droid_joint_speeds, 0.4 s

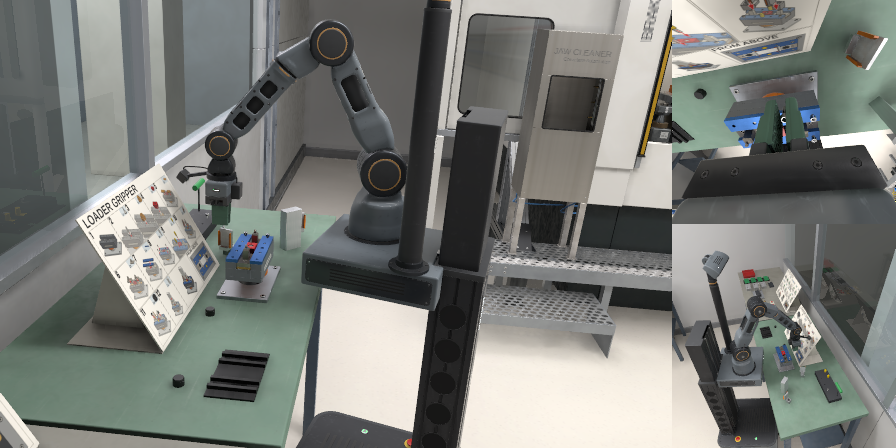R joints -22 19 121 0 39 8, 414 142 1013, 1 0 -100, 25 -97 0, 8. Torso joints 591. Base. Camera -263 1348 1516, 28 -89 -34, -94 -32 6

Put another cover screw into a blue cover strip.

[-0.58, -0.08, 0.16, 0.00, -0.07, 0.59, 1.00, 0.000, 0.000, 0.000, 0.000]
